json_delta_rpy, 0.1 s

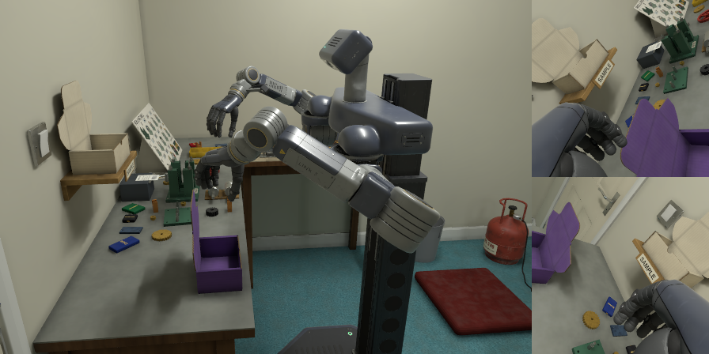R 407 -254 1096, 15 18 -97, 62 75 24, 50, tips 15 14 125, 21 79 126, 4 79 125, -13 80 122, -27 81 110. L 409 247 1097, 15 -18 -97, -63 74 -24, 50, tips 15 -14 124, 21 -79 125, 4 -79 125, -12 -80 122, -28 -81 109. Base. Camera 384 1138 1466, -8 -93 -36, -100 9 0

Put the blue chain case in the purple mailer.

{"right": {"position": {"x": -0.1, "y": -0.3, "z": 0.0}}, "left": {"position": {"x": -0.1, "y": -0.3, "z": 0.1}}, "base": {"forward": 8.9, "left": -11.3, "turn_left": 0.0}}
